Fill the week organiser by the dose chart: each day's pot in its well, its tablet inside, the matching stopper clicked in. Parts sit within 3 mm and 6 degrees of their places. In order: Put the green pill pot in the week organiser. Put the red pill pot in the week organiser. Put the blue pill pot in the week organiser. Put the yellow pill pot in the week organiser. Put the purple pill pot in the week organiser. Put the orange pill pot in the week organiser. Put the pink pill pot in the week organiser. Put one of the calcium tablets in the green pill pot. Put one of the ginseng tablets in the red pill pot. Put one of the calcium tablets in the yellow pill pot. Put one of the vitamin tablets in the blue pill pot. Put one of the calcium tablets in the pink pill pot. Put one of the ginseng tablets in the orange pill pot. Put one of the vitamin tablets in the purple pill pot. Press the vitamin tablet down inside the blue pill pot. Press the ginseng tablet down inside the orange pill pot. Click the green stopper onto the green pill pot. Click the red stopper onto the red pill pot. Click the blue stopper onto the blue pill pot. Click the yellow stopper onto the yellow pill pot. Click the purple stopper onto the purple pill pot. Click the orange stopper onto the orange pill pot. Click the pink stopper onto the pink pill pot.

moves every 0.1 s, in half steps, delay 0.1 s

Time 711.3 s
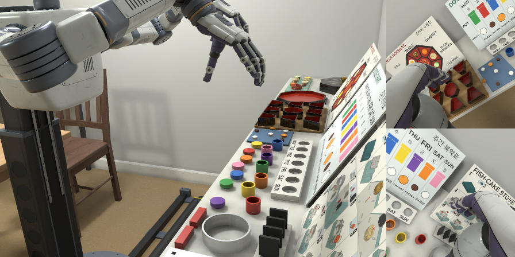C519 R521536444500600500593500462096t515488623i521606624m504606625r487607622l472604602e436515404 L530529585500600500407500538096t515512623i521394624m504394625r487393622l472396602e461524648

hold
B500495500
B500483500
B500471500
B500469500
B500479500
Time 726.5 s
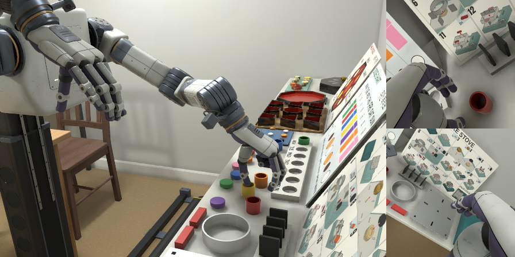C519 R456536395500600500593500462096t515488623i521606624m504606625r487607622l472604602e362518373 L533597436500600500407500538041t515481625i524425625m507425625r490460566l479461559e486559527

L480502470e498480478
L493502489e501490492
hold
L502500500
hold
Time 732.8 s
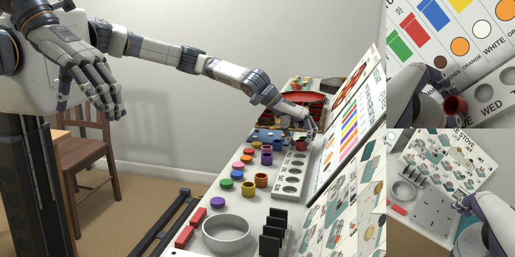C519 R456536395500600500593500462096t515488623i521606624m504606625r487607622l472604602e362518373 L577601507518598494409518537026t515474624i524434625m507432625r490457556l478458551e495547585

L508508497510500523500
L506508497508500519500
L504508496505500512500
L504506498503500508500
L502504500
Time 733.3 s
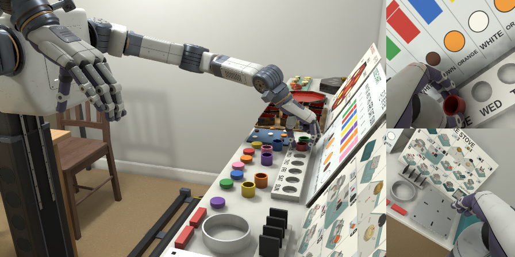C519 R456536395500600500593500462096t515488623i521606624m504606625r487607622l472604602e362518373 L578603507501600501407501538026t515474624i524434625m507432625r490457556l478458551e498545577

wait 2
Lt501492498i499504499m500504499
Lt500501500i500501500m500501500
Lt500502500i500498500m500498500
Lt500503500i500496500m500496500
Lm500497500
Li500498500
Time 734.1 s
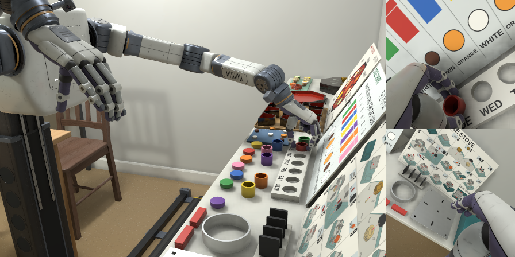C519 R456536395500600500593500462096t515488623i521606624m504606625r487607622l472604602e362518373 L578603507500600501407500538031t515477624i524432625m507430625r490457556l478458551e499544576

L500490500t500503500i500496500m500497500r500500503l500500502
L498470502t500503500i500496500r500502506l500501503
L487462509t500503500r500501504l501503504
L468470523r500502505l501502505
L451484538498500500500r500501504l500500503e486488569
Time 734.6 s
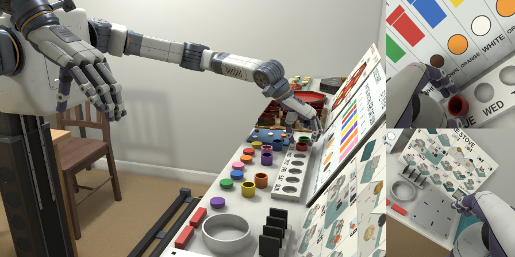C519 R456536395500600500593500462096t515488623i521606624m504606625r487607622l472604602e362518373 L577599507500600501407500538039t515480624i524426625m507426625r490458561l478460554e499543578

L438494547498500502500i500499500r500502503l500500503
L440500545r500501503
L453504532r500500502
L472506518l501500501
L489504507l501500501
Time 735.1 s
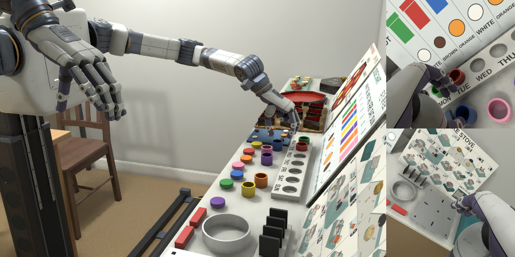C519 R456536395500600500593500462096t515488623i521606624m504606625r487607622l472604602e362518373 L562597518500600500407500538040t515481624i524425625m507426625r490460566l478461558e493541597

hold
Ll500500501
hold
L500506498
L500520498
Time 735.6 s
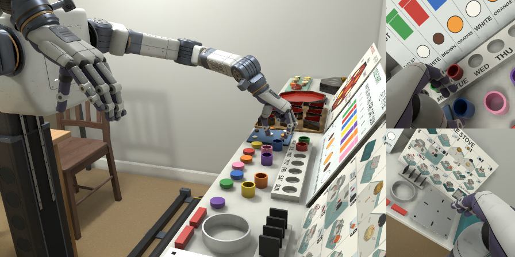C519 R456536395500600500593500462096t515488623i521606624m504606625r487607622l472604602e362518373 L562597518500600500407500538041t515481624i524425625m507426625r490460566l479461560e493541597

L500530500
L500532500
L500524500t500498500i499501500m500501500
L500516500t500492499i499503499m500503499r500500498l500500499
Lt500497500i500501500m500501500r500501500l501500500
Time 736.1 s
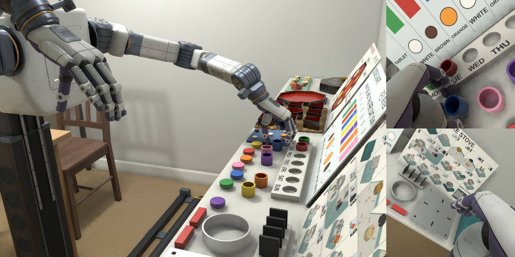C519 R456536395500600500593500462096t515488623i521606624m504606625r487607622l472604602e362518373 L561604518500600500407500538039t515480624i524425625m507426625r490460566l479461560e493544596

Lt500492499i500504500m500504499r500500498l500500498
L500500500t500501501i500499501m500500501r500500501l500500501
Lt500495500i500502500m500503500r500500499l500500499
Lt500503501i500504500m500499501r500500501l500500501
hold
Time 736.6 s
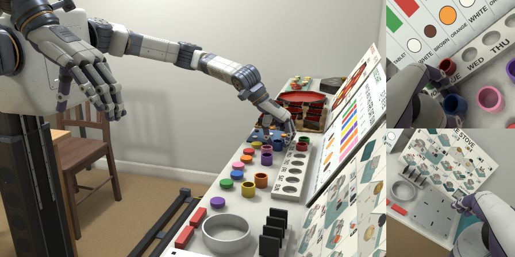C519 R456536395500600500593500462096t515488623i521606624m504606625r487607622l472604602e362518373 L562604518500600500407500538031t515474624i523428625m507429625r490460565l479461559e492544596

Li500504500
Lt500502500i500504500
Li500504500
Li500504500
Li500502500
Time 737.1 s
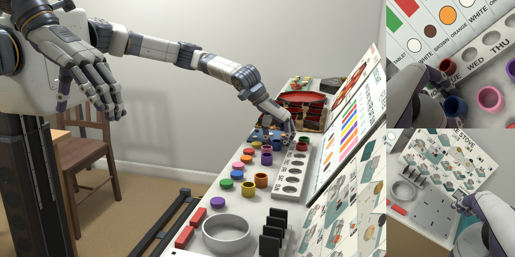C519 R456536395500600500593500462096t515488623i521606624m504606625r487607622l472604602e362518373 L562604518500600500407500538032t515478625i524435625m507428626r490460566l478461559e492544596

Lt501493499m500503499
Lt501489498i500502499m500504499r500500497l501500497
Lt501490498
L500496500498500500500i499505499m500503500r500500497
L500476498496500496500i499507498m499504499r500500497l501500498
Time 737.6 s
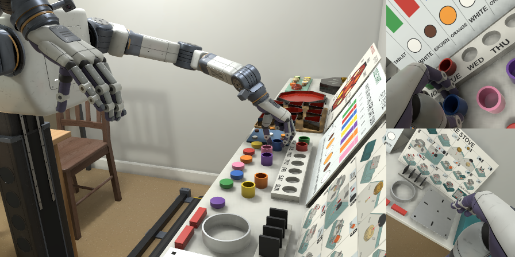C519 R456536395500600500593500462096t515488623i521606624m504606625r487607622l472604602e362518373 L562604518500600500407500538028t515474624i524433625m507430625r490460563l479461557e492544596

L503458490495500490500t501492499i499508498l501499498
L513462465495500486500t501490498i499509498m500505498r500500497l501499498
L525478440493500483500t501489498i499508498m500504499r500500497l500500498e518502459
L535492417492500481500t501488497l500500498
L538498413492500479500r500499497l500500498
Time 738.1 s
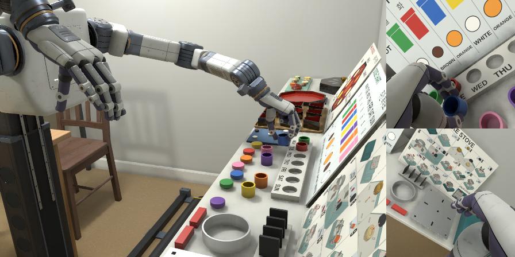C519 R456536395500600500593500462096t515488623i521606624m504606625r487607622l472604602e362518373 L567597507513599494408514537027t515475624i524435625m506432625r490460559l479460554e495544590

L530504426493500483500t502487497m500504499l500499498
L520504454495500488500t502485497i498509498m500505499
L508502477t502487498i498508498r499499499l500499499
Lt502488498m500504499r499499499l500499499
L502502500500500498500
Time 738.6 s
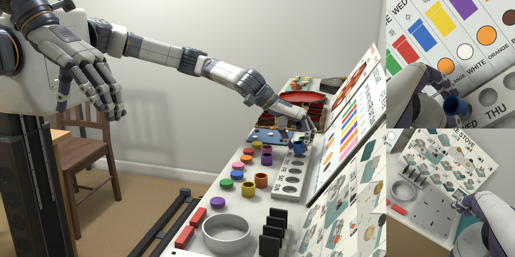C519 R456536395500600500593500462096t515488623i521606624m504606625r487607622l472604602e362518373 L572597495522597491410524537027t515475625i524435626m506432625r490459557l478459552e497548580

Lr500498499
L500500500
L498500500
L500506500
L502512500
L500512500
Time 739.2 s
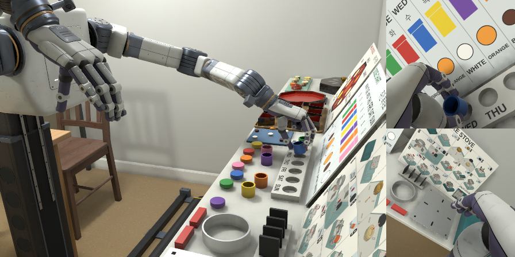C519 R456536395500600500593500462096t515488623i521606624m504606625r487607622l472604602e362518373 L572598495522597491410524537027t515475625i523435626m506432625r490457556l478458551e497548580

L498510500
L498506500502500502500
L500506500503500506500
L504506498507500515500
L508506497508500521500
